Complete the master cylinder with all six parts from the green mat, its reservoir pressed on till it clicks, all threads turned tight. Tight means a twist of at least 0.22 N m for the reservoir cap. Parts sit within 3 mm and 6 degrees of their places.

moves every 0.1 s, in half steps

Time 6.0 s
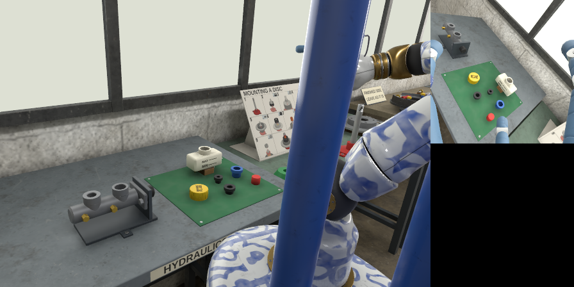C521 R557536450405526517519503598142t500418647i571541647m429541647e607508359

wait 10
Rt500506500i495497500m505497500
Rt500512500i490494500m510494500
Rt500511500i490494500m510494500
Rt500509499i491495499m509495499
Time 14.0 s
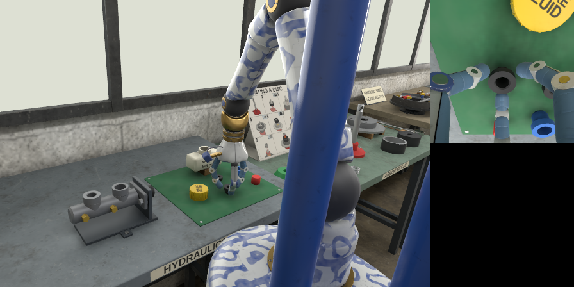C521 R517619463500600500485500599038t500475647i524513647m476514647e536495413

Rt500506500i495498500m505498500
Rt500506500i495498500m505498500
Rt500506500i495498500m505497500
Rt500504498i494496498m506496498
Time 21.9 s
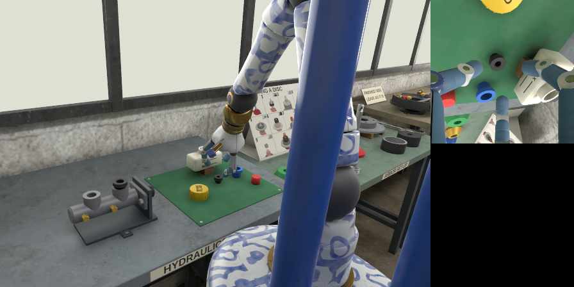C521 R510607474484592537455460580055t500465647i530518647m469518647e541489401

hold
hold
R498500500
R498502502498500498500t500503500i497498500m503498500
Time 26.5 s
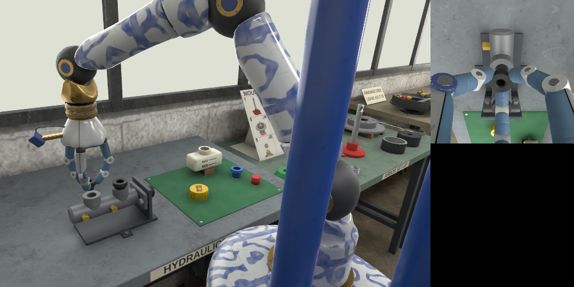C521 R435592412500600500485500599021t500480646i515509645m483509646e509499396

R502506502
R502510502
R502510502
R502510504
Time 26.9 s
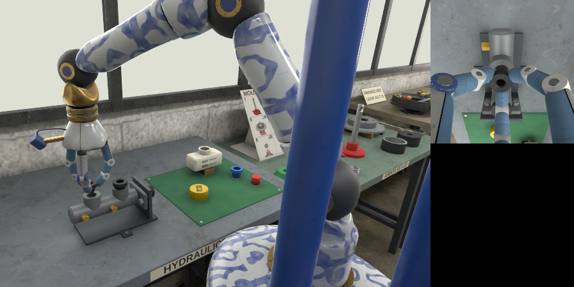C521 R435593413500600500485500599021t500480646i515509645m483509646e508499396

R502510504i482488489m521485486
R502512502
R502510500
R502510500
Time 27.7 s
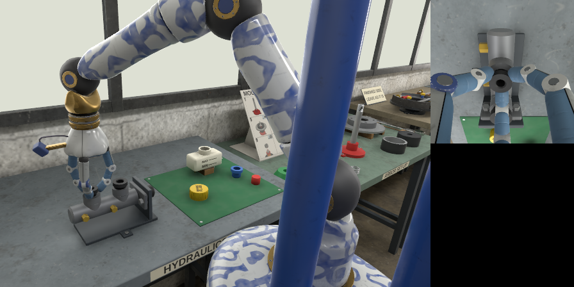C521 R435597413500600500485500599021t500480646i515508646m484509646e507500397

R502518500
R500520502
R498500500500500500500i481490489m519485487
R500500500i479489488m522488488
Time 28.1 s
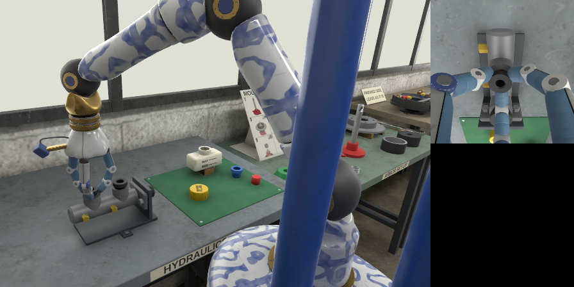C521 R435597413500600500485500599021t500479646i515507645m484508645e507500397

hold
hold
hold
hold
R500500500
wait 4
Rt500510496i488493494m513492494
R500502500t500501500i499499500m501499500
Rt500499500i501500500m499500500
R500504500500502500500t500499500i501501500m499501500
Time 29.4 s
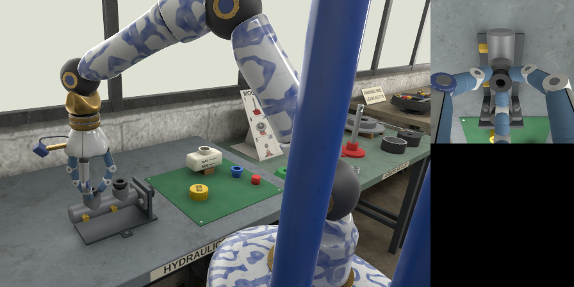C521 R435597413500600500485500599024t500478647i516508646m482510646e507500397

Rt500498499i501501499m499501499
R502500500i501501500
R502488500i502501500m499501500
R500474498
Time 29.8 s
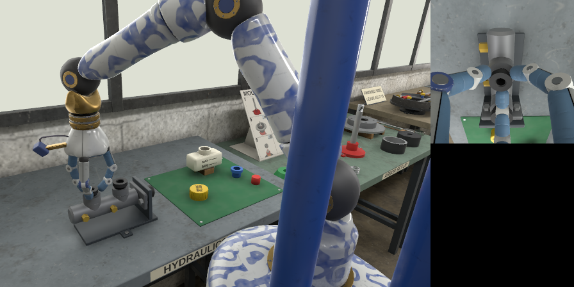C521 R436596413500600500486500599028t500476646i518509646m481511646e508500397

R498470498500498500500t500501500
R500476498t500500501i502502500m499501500
R500488500i502502501
Ri502502501m498501501
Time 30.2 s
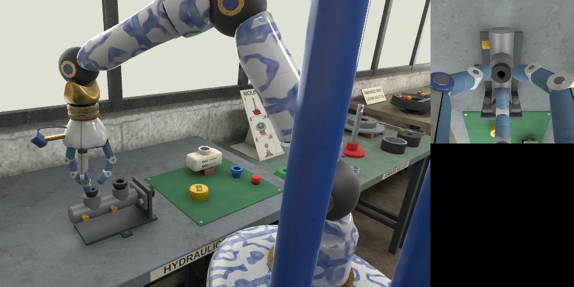C521 R435592413500600500485500599031t500476647i520511646m480512646e509499396

R500500500
Ri501501500m499500500
Rt500507501i495498501m505497501
Rt500506502m505497501
Rt500506502m505497501
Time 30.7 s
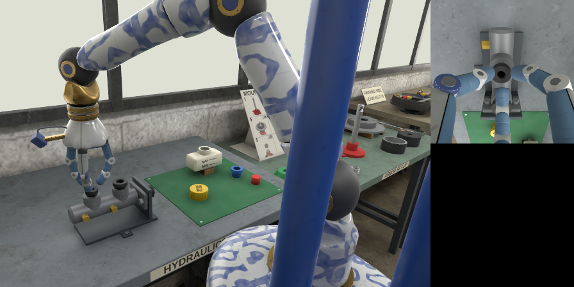C521 R435592413500600500485500599023t500481648i517510647m483510648e509499396

Rt500509500i495497501m505497501
Rt500510498i495497500m505497500
Ri495497500m506496499
Ri493496499m507496498
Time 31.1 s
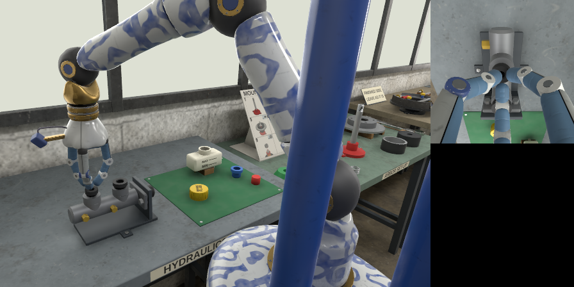C521 R435592413500600500485500599009t500491647i512507648m488507648e509499396

hold
Ri496498499
hold
hold
R500510500t500504500i496497499m504497500
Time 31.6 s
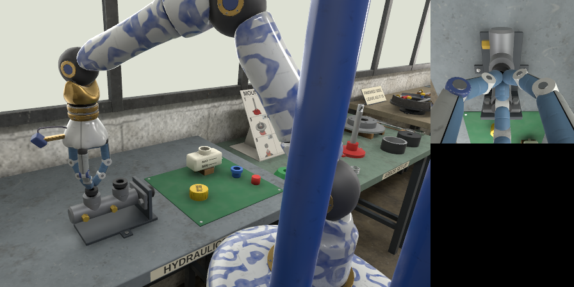C521 R435592413500600500485500599002t500492647i508505647m492505647e509499396

R500522500t500511494i485491490m514492491
R500528500t500526482i467481471m532482472
R502534500t500524484i471483475m529483475
R502542502t500523485i471483475
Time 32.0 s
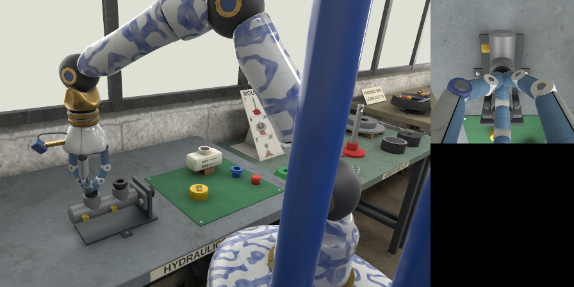C521 R435595412499600500485500599000t500495645i505504645m495504646e508499396

R502542504t500523484i471482474m529483474
R500542502t500523484i470482474m530482473
Rt500524484i470481473m530482472
Rt500524483i469481472m531482471
Rt500525483i468480471m532481470
R502538504t500525482i468480470m533481469
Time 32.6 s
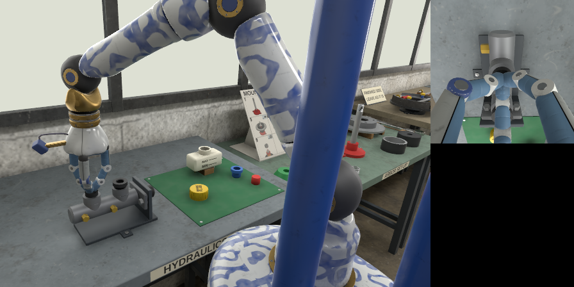C521 R435596412498600500485500599000t500496645i505504645m495504646e508499397

R502522504t500526482i467480469m533480468
R504502504t500527480i466479467m534480466
R516478514i466479466m534480465
R532458526t500529478i465479464m535479464
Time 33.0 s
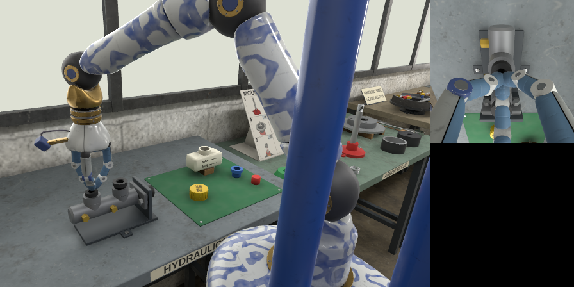C521 R437593414500600500485500599000t500495645i505504646m495503646e509499396

R550464538i464478463m536479463
R558488546t500530477i464478462m536479462
R548510540t500530476i463478460m537479460
R532522526t500531475i463477459m537478459
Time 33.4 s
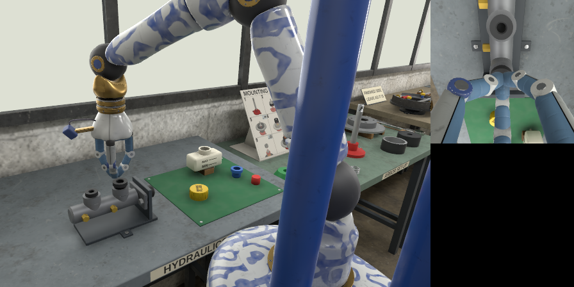C521 R447591422499600500485500599000t500495645i505504646m495503646e517495397

R516528512i462477458m538478458
R506528504t500530476i464479461m536479461
R500526500t500524482i469482470m531483470
R500528500t500527479i466480466m534481466
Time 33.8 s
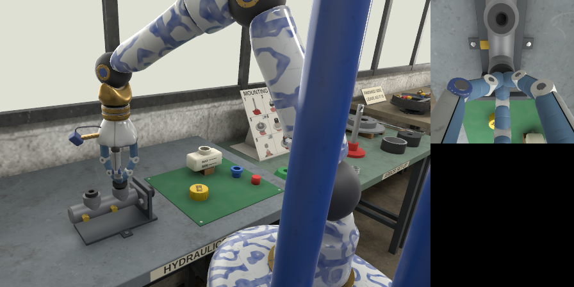C521 R449595423499600500485500599000t500495645i505504645m495503645e517495398

R500538500t500533472i461477453m539478454
R500538498t500534471i460477452m539477453
R500536500t500535470i460476451m540477452
Rt500535469m540477451
Ri459476449m540477450
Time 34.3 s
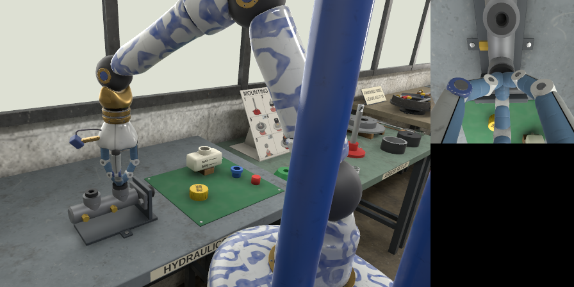C521 R449596423499600501485499599000t500495645i504503645m495503645e516495398

Rt500536468i459476448m541476449
R500532500i459476449
R500512502t500522482i470482470m529483470
R508492510500500500500t500491498i499499494m500500494
R536478544508500514500t500466502i529516502m472516502
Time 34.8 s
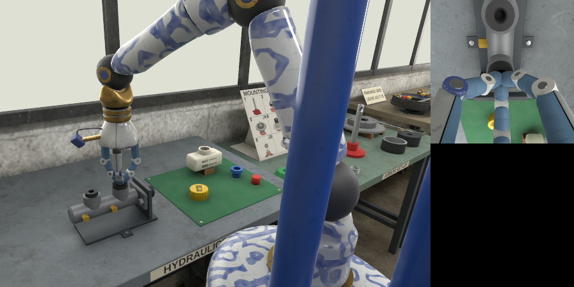C521 R450595425498600501484498599000t500490644i506502643m493502643e517495398

R566470576518500530500t500466502i531519502m470519502
R586476594532500542500m473517504
R586488598542502544500t500490500
R586492598542502532500i505503500m495503500
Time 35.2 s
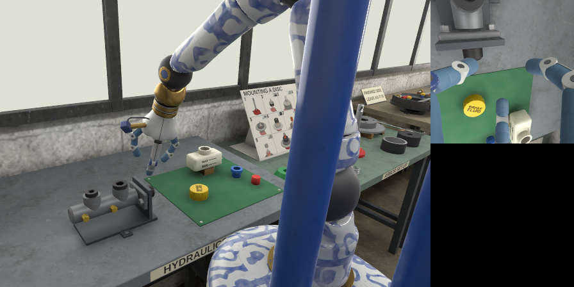C521 R466591445470592524489472595066t500459646i535520646m465521647e535487390

R586494600534504518500
R584498604526504502500
R582500606518504492500
R580502606512504488500
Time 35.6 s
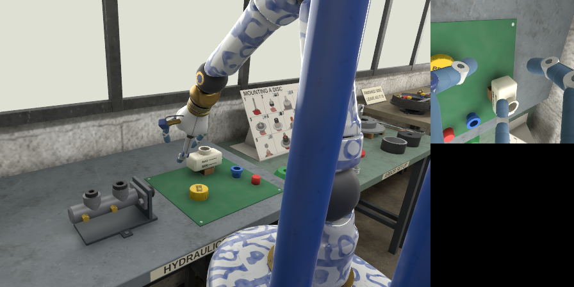C521 R480591464469587539492457590067t500458647i536521646m464521646e541486390

R580506606510506488500
R572508600510506488500
R564512592510504488500
R546514570
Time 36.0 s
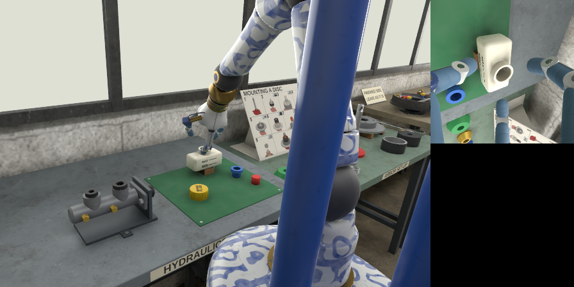C521 R497593487477586546491451587067t500458647i536521646m464521646e540489400

R528516546504502496500
R512510524
hold
hold
hold
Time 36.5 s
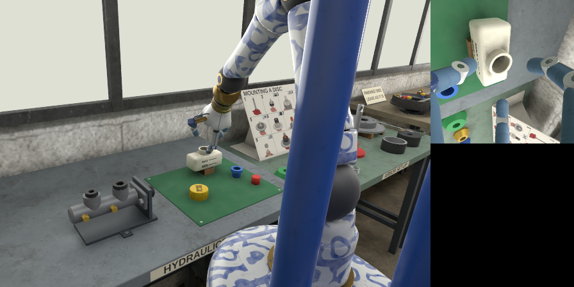C521 R499594492479586547491451586067t500458647i536521646m464521646e540490404

R496508504488500494500t500505500i496497500m504497500
R494516512472500488500
R490522520458500482500t500505500m504498500
R490522522450500478500t500505500i496498500m504498500
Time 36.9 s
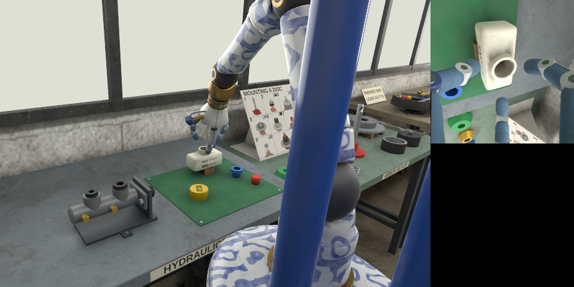C521 R498597493486594531488467594059t500463647i533518646m467519646e536494412

R488524520450500476500t500505500i496498500m504498500
R490524518456500480500t500505500i496498500m504498500
R494524512472500488500t500505500i496498500m504498500
R498520504488500494500t500505500i496498500m504498500
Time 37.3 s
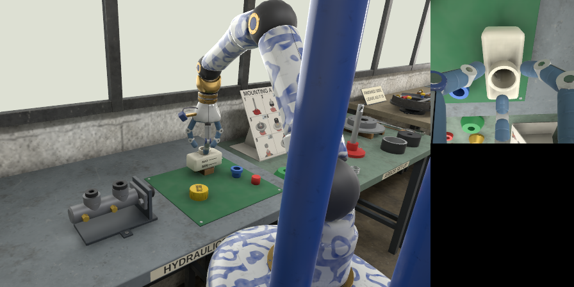C521 R497602496499600502485498599048t500469647i528516646m472517646e529506428

R500512500496500498500t500505500i496498500m504498500
Rt500505500i496498500m504498500
R500500500t500505500i496498500m504497500
Rt500505500i496498500m504497500
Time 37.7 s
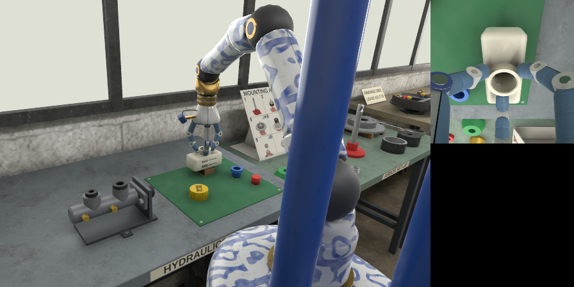C521 R497604496500600500485500599039t500475647i524514647m475514647e529508429

Rt500501500i499499500m501499500
R500500500t500510496i487492494m514492494
R500496500t500520490i475485486m526486486
R498478496t500526486i467482479m533482479
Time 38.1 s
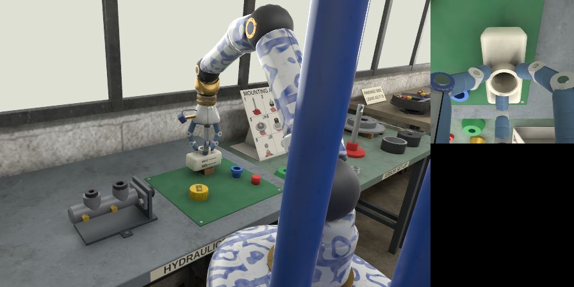C521 R497603496500600500485500599034t500477646i523512646m477513646e529508429

R492456486504500502500i468483480
R470446454518500510500t500521489i471485483m529483483
R446446420534500520500t500516493i477489488m523486488
R434450396546500530500t500518491i474487485m526484485
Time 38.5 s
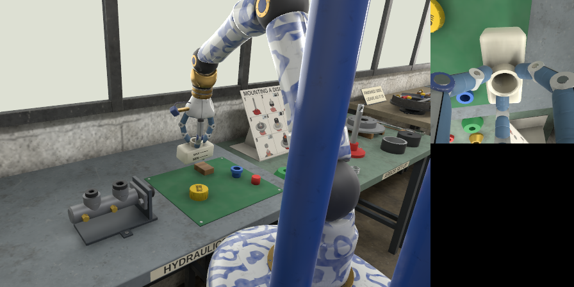C521 R490594488493599512485487598034t500478645i523512646m477514646e531497416

R432456392548500538500t500521489i471485482m529483482
R432462392536498536500t500523487i468484480m532482479
R430466394518496530500
R428468396502496520500t500523488
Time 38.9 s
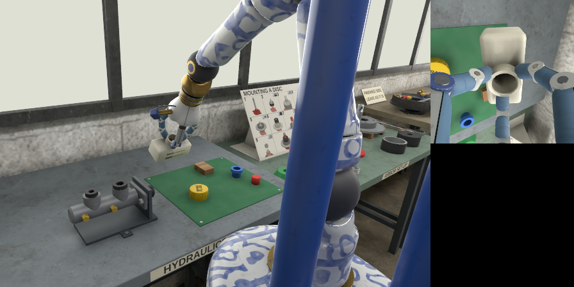C521 R474585463468587537492458591033t500479645i523512646m477514646e539487391

R428468398492496514500
R426470398486496508500
R424472396480494502500
R422474398468496482500
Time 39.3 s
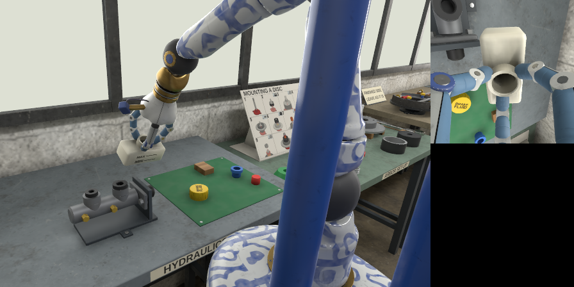C521 R460579444463588529492465593033t500479645i523512646m477514646e541485383

R422476402458498460500
R422480408458498450500
R430486414466500450500
R448496432478500466500i467485480m532481479
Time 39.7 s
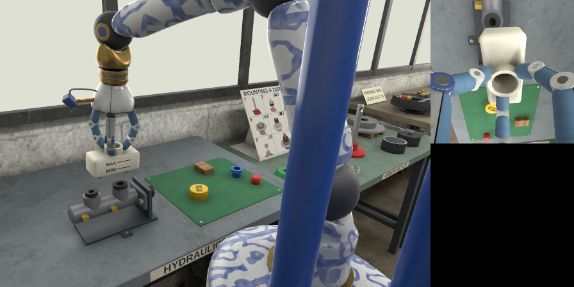C521 R445575422496600503485496599033t500479645i523512646m477514646e524491393

R466504456490500482500
R484504480
R496502494
R500500500
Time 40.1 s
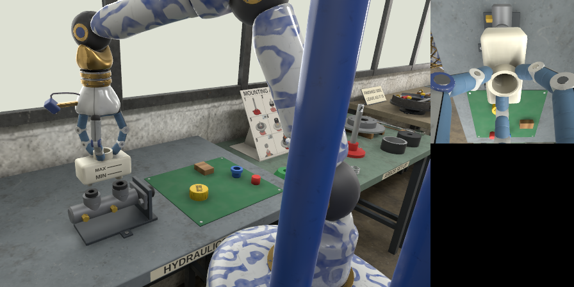C521 R442576417500600501485500599033t500479645i522513646m477513646e518494395

hold
R500500500
R502504500
R502508500
R502510502
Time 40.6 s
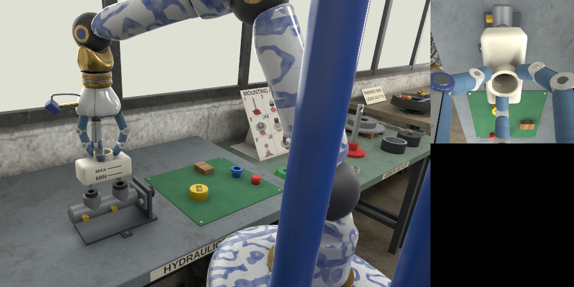C521 R442577417500600500485500599033t500479645i522513646m477513646e518494395

R502512502
R502510500
R502510500t500522489i467485480m533483479
R500510500
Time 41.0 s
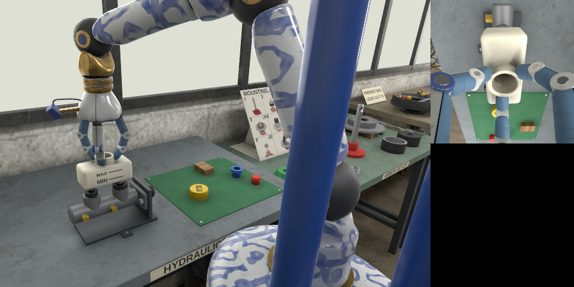C521 R442579418500600500485500599033t500479645i522513646m477513646e517494395

R500512500
R500512500
R500512500
R502510500
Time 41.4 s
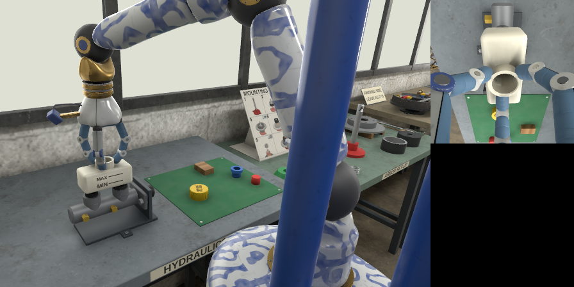C521 R442582418500600500485500599033t500479645i522513646m477514646e517494396

R502510500
R500510500
R500512502500502500500
R500498502500500500500
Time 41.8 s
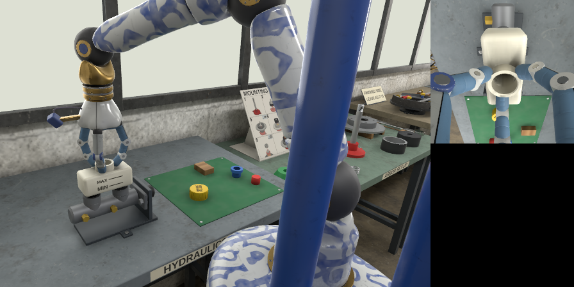C521 R442583417500600500485500599033t500478645i522513646m477513646e516495396

hold
hold
hold
hold
hold
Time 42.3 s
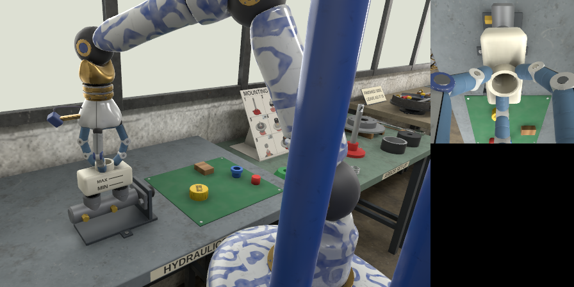C521 R442583417500600500485500599033t500478645i522513646m477513646e516495396

R500508502500502500500t500527485i462483473m538480472
R500518502t500528484i461482472m540479470
R502524502
R502530502m539480471
